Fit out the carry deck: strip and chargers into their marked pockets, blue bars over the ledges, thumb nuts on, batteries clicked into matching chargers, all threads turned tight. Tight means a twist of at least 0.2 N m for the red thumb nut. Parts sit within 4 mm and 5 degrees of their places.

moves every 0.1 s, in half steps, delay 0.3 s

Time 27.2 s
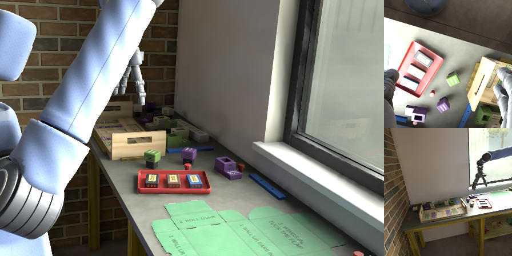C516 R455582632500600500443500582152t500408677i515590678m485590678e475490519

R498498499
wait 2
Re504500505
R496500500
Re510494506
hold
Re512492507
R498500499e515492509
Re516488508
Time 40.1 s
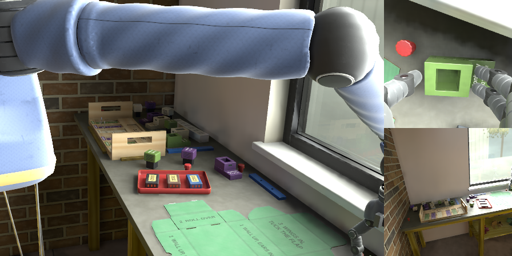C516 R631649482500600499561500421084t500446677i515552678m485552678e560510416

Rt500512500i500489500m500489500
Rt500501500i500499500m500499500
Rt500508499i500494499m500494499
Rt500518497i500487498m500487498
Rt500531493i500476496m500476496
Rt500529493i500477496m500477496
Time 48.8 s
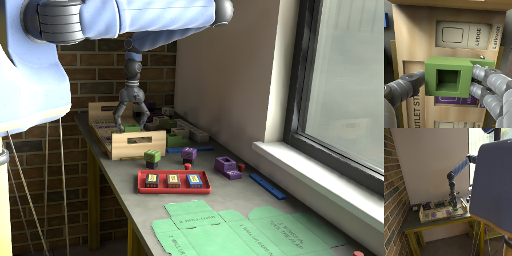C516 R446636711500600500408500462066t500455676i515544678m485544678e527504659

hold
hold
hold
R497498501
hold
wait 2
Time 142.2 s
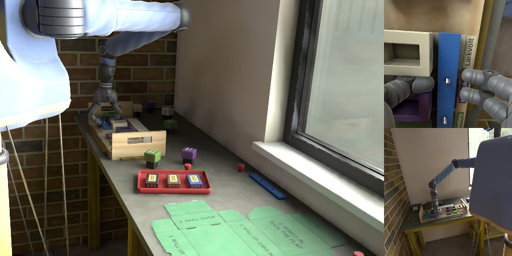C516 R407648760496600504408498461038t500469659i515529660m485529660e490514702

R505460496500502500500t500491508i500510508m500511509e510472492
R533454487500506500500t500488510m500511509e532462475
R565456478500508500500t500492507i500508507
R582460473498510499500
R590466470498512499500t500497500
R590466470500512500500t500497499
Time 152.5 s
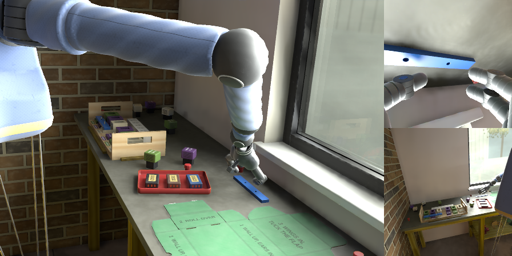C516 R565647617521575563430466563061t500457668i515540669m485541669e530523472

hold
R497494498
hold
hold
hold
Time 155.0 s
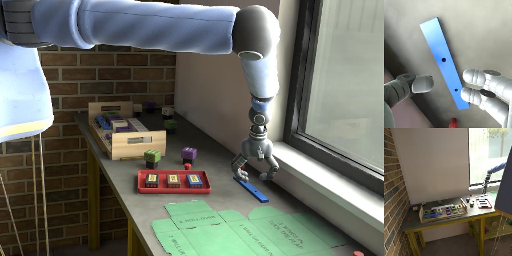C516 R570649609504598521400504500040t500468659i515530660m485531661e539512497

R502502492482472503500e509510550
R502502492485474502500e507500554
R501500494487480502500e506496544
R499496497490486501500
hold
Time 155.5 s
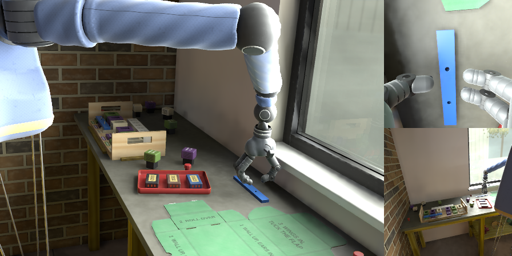C516 R572650606499600505404500472040t500468659i515531660m485530661e542510510

hold
R498496499500500500500
hold
R497500501
R496520500
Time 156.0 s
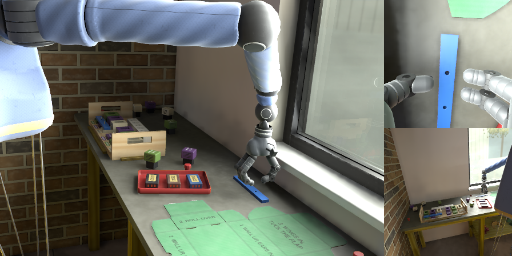C516 R573650605498600499407498463040t500468659i515531660m485530661e542509517

R496538500
R497542501
R497536501
R497526501
R498518499
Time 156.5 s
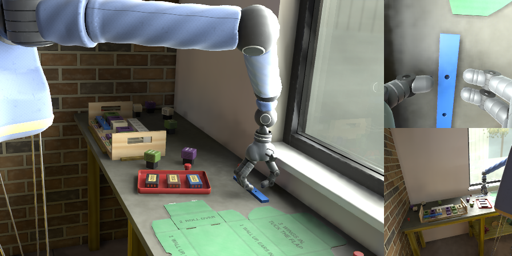C516 R573656605497600499407497463040t500468659i515531660m485530661e543511518

R497508498
Rt500499501
hold
Rm500501500
Rt500504501i500496500m500496500
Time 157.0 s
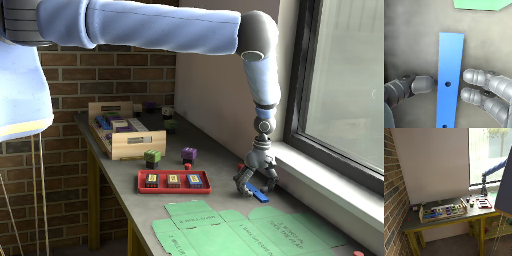C516 R573661605498600499407498463039t500468658i515531660m485530660e543515520

Rm500495500
R497504498t500504501
Rt500503501i500496501m500496501
Ri500496501m500496501
Rt500502501i500496501m500501501
Rt500503501i500495500m500502500
Rt500503501i500495500
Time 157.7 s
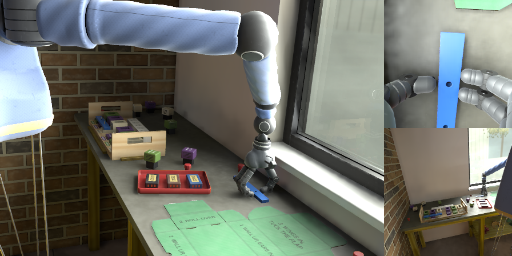C516 R573661606498600499407498463032t500471658i515527659m485526660e543515520

Rt500499501i500500501m500499500
Rt500505498i500496498m500493498
Rt500512495i500491496m500488496
Rt500517493i500487494m500486494
R497500498t500515493
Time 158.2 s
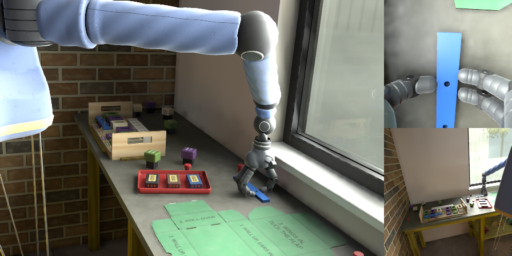C516 R573661606498600499407498463028t500473658i515522660m485526660e543515520

R495480497t500516493i500486494m500487494
R494456499
R491424504e498466487
R479404511e497460489
R462402524e498462496
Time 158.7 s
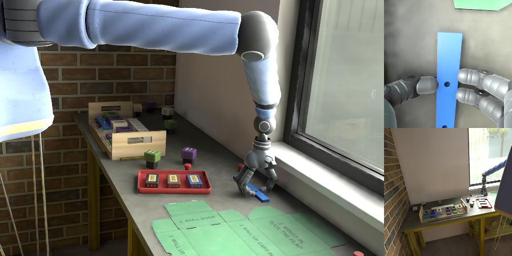C516 R573661605498600499407498463024t500475657i515521659m485522659e543515520

R446414535e499466509
R430436546e501476522
R419456554e502484532
R413472555e503494542
R412476557e503492546
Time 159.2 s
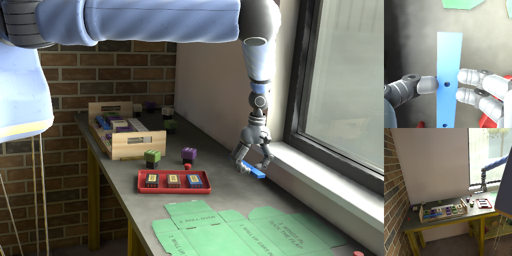C516 R567641609498600499407498463024t500475657i515521659m485522659e542504516

R409478557
R409478557
R412480557
R411480558502498501500e499496560
R409480557e497492563
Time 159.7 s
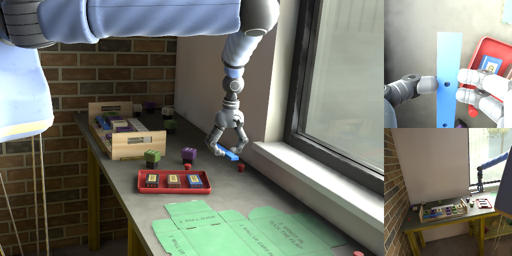C516 R542631625498600499407498463024t500475657i515521659m485522659e543500527

R409478557e495494567
R410480556e493498566
R410480556e491498569
R410480556e488498574
R412478557e484496577
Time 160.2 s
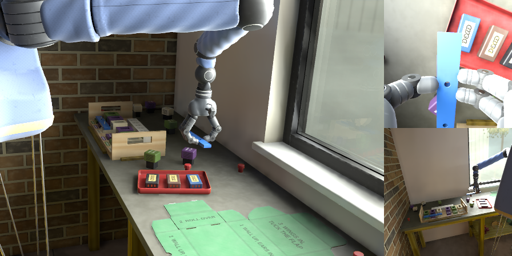C516 R518626641499600499407498463024t500475657i515521659m485522659e542498545

R410482556e481498577
R410480556e478498578
R412478557500498500500e476496579
R412480557e473498579
R409480557e471500578
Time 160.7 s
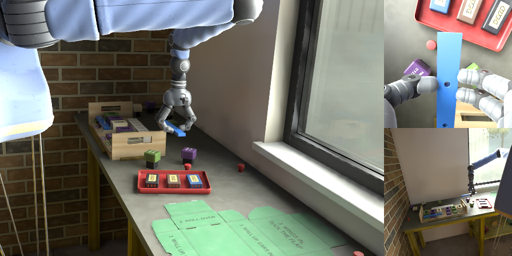C516 R494622657499600499407498463024t500475657i515521659m485522659e538496568

R410478556e467494578
R410480556e454464584
R412480557e447456585
R409478557e451480578
R410482556e454500573
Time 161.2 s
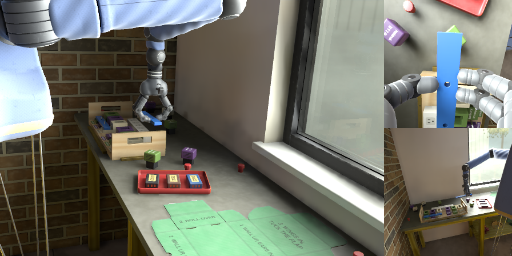C516 R470617673499600499408498462024t500475657i515521659m485522659e529493592

R413496555e451508573
R417514553502498501500e453520570
R429546544i500487495m500486493e460542562
R447572533e469560551
R466586521e480570537
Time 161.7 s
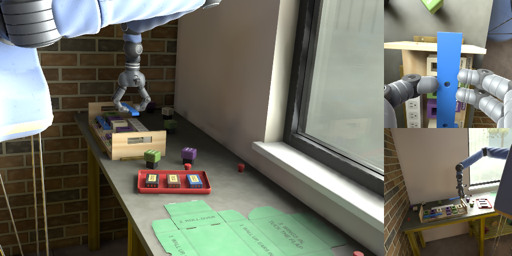C516 R446614689499600499408498462024t500475657i515521659m485522659e513487615

R481586512502500501500e488564523
R492570502
R497546498
R498520499
hold
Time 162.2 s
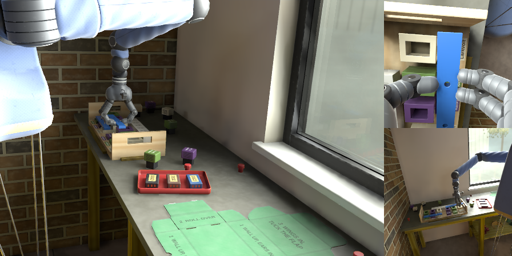C516 R433633698498600498408498461024t500475657i515522659m485522659e504502630

hold
hold
hold
hold
R500498500
hold
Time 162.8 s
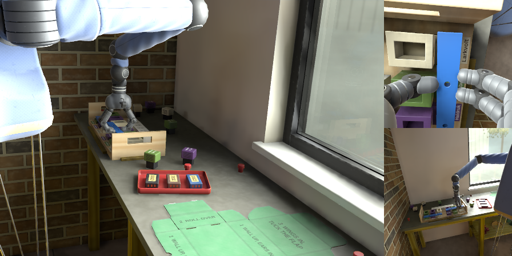C516 R433640697498600499408498461024t500475657i515522659m485522659e504506630

hold
hold
R495504501505502503500
R493510500508504502500
R496514500506504501500
R496514500
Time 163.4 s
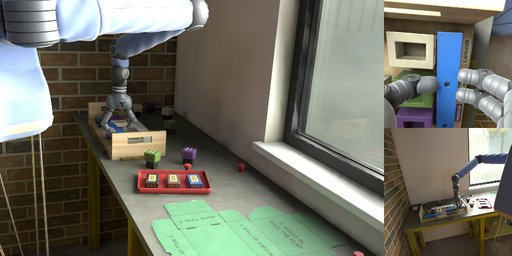C516 R433640698498600499408498461024t500475657i515522659m485522659e504507630

R496514500
R496512500
R497512501
R497512501
R497512501
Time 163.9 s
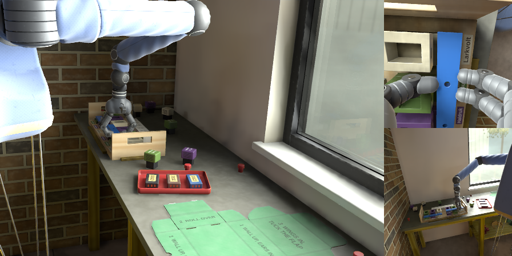C516 R433645698497600503407498463024t500475657i515522659m485522659e506511629

R497512501
R496512500
R497514498
R498512499
R497510501
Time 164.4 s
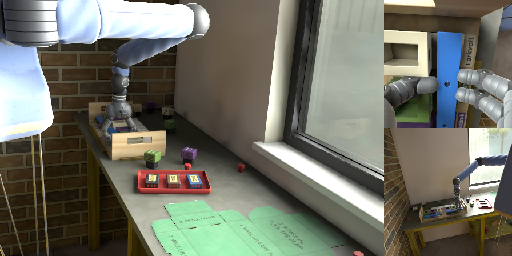C516 R433649698497600503407498463024t500475657i515522659m485522659e505514629

R497506501
hold
hold
hold
hold
hold
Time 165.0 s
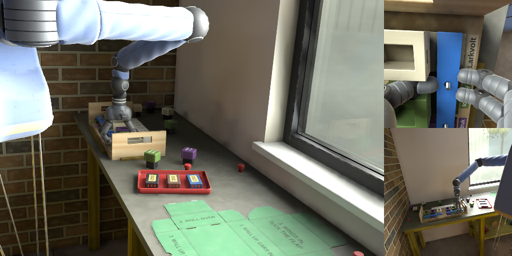C516 R433652698497600503407498463024t500476657i515522659m485522659e505516629

hold
Rt500510495i500492498m500491496
Rt500502500i500498500m500498500
Rt500499500i500501500m500501500
Rt500498500i500502500m500502500
Rt500497500i500504500m500503499
Rt500496500i500504500m500504499
R498500499t500496501i500504501m500504500
Rt500496500i500504501m500502500
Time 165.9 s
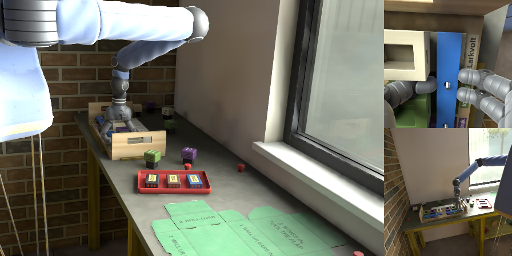C516 R433652698497600503407498463028t500473657i515523659m485524660e505516629

Ri500504501
hold
R497492501i500504502
R497472501e503478499
R497454498i500500501
R497450498i500498499
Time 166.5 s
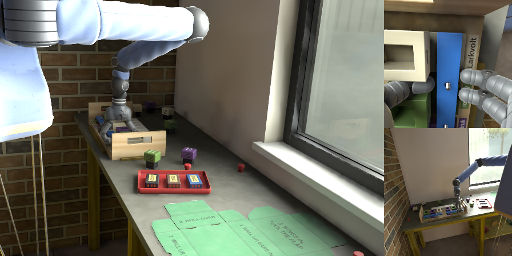C516 R433652698497600503407498463035t500469657i515526658m485527659e505517629

R496462500t500501500i500499499m500501500
R496478502t500501501i500500499m500501501
Ri500501501
Rm500501501
hold
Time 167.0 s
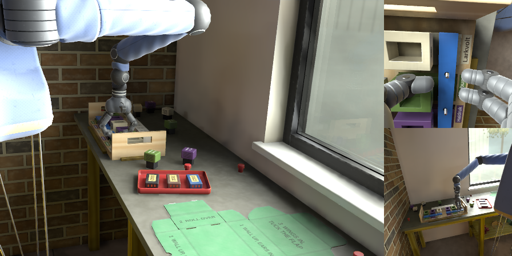C516 R433643698497600503407498463037t500468657i515528659m485527659e506509628

hold
hold
R497498498
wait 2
R499476497t500502500i500498500m500498500
R504452493
R519434481500504500500t500501500i500499500m500499500e523452470
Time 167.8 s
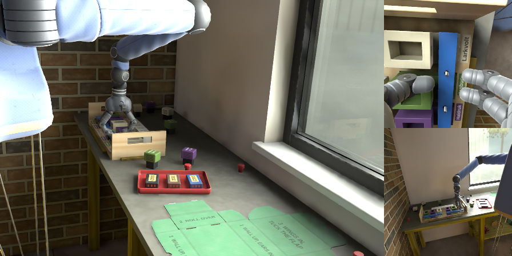C516 R433642698497600503407498463037t500469658i515529660m485529660e506509628

R534428462500506500500t500503499i500498499m500498499
R552444445497510501500t500501500i500499500m500499500
R566470433497512501500m500500501
R575490426498512499500t500499501m500501501
R573498425498512499500e556496412
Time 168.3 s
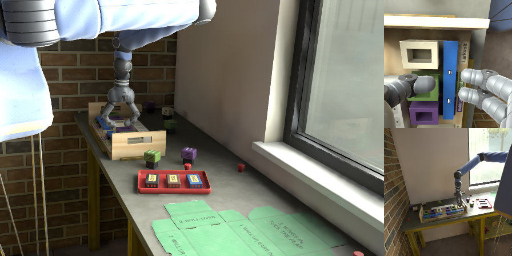C516 R437629693497600504406498465034t500471658i515527660m485527660e511500621

R572502424497514501500e553498408
R571502426497514501500e551502404
R573504425498512499500e544500405
R573504425498512499500
R573502425498514499500
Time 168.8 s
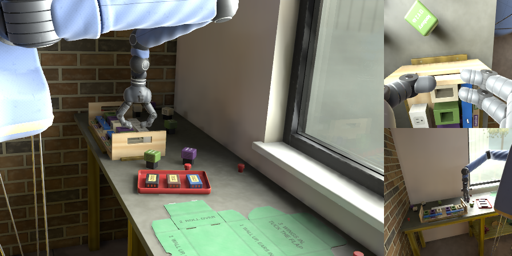C516 R457626673497600503403497477033t500472659i515527660m485527661e526497597

R573502425498514499500e534506397
R573502425498512499500e529500394
R572502427498512499500e524502395
R571502426498514499500e519506395
R573502425498514499500e515504394
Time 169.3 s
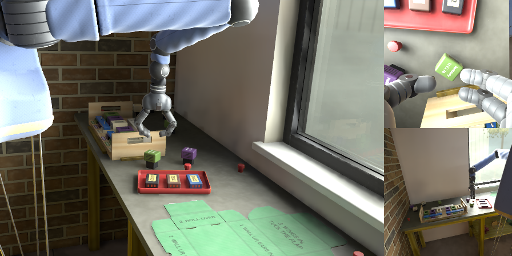C516 R479628652497600503401497490033t500471659i515527660m485527661e538497569

R573502425498514499500e510506394
R573502425498512499500e506508394
R573502425498512499500e501510398
R573502425498514499500e498510396
R573502425499514497500e493510400
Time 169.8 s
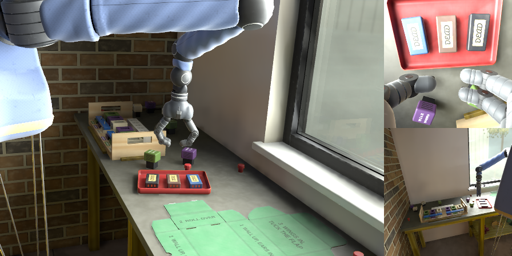C516 R500629631497600502400497503033t500471659i515527660m485527661e542498539

R573502425499512497500e489514402
R572500427498512499500e487512406
R572502427498514499500e485510414
R571502426498514499500e482512417
R573502425498514499500e480514420
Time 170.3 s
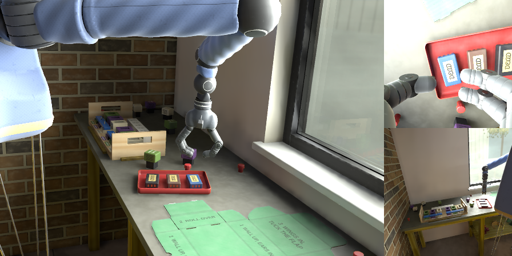C516 R521630610498600502401497515033t500471659i515527660m485527661e541500511

R573502425498512499500e479514427
R573502425499512497500e478514433
R573500425499514497500e477516437
R571500426498514499500e479514443
R572502427498512499500e481510454
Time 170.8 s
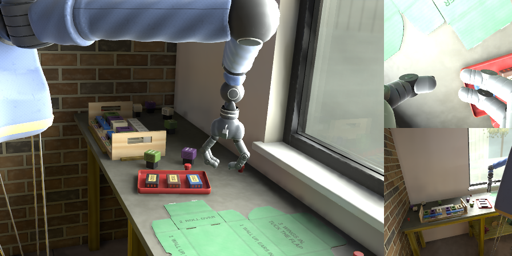C516 R542632589497600502404497527033t500471659i515527660m485527661e536503488

R573502425498512496500
R573500425498514496500
R572500424498514499500
R573500425498514499500
R573502425499512497500
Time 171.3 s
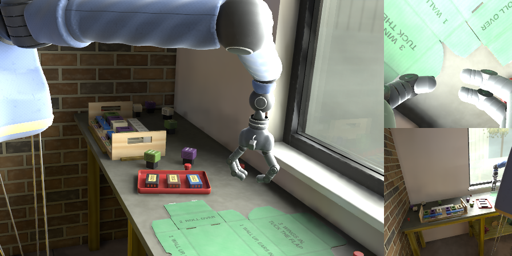C516 R563633568498600502408498539033t500471659i515527660m485527661e530506472

R572502427499512497500e490504485
R571500426497514498500e497500493
R572498427497514498500e499502497
R573500425499512497500e501500503
R573502425499512497500
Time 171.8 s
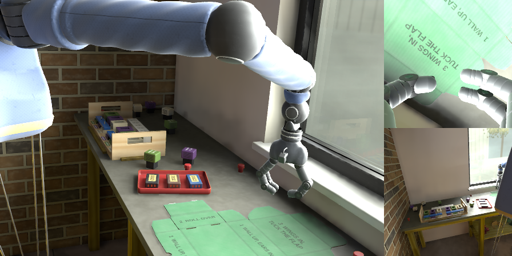C516 R582634548498600502413497549033t500471659i515527660m485527661e525509463

R573500425498514496500
R572500427497514498500
R572500427498514499500
R570502430499512497500
R564500433498510496500
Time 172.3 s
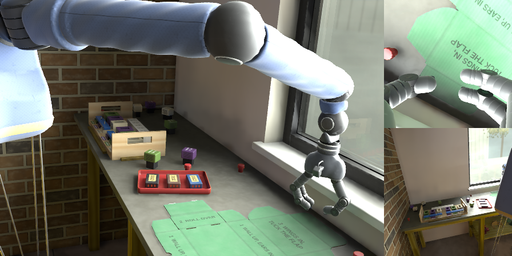C516 R604635527499600501420498560033t500471659i515527660m485527661e525510463

R548498447498510496500
R531498468
R514496485
R500496496498502499500
hold
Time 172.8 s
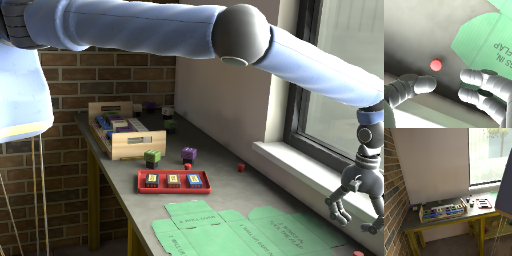C516 R624637507499600501428499570033t500471659i515527660m485527661e528511469

hold
hold
hold
R495494501
hold
